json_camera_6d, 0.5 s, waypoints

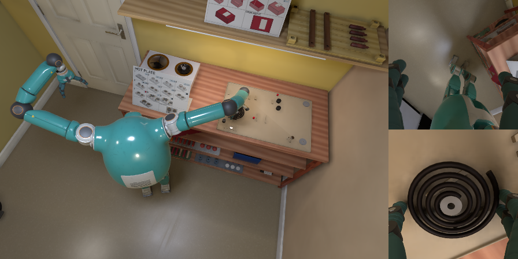R 316 -133 1684, -4 47 88, -71 60 -36, 126, tips 0 -77 145, 12 70 146, -12 69 147. L -726 -247 1363, -3 46 89, 78 -54 31, 126, tips 0 75 145, 12 -74 147, -12 -74 147. Base. Camera 2313, 3 -46 -89
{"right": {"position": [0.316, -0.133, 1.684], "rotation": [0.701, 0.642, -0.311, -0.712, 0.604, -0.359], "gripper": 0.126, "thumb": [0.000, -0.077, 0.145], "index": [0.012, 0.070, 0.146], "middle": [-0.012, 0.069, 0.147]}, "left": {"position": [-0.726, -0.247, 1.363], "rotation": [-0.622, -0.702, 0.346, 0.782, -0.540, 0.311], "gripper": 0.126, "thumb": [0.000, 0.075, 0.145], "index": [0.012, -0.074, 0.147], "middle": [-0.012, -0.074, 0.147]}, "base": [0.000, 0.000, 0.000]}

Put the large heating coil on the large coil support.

{"right": {"position": [0.308, -0.178, 1.640], "rotation": [0.701, 0.641, -0.312, -0.712, 0.602, -0.362], "gripper": 0.114, "thumb": [0.000, -0.061, 0.150], "index": [0.012, 0.058, 0.149], "middle": [-0.012, 0.058, 0.149]}, "left": {"position": [-0.726, -0.246, 1.363], "rotation": [-0.614, -0.709, 0.347, 0.789, -0.534, 0.305], "gripper": 0.126, "thumb": [0.000, 0.075, 0.145], "index": [0.012, -0.074, 0.147], "middle": [-0.012, -0.074, 0.147]}, "base": [0.000, 0.000, 0.000]}
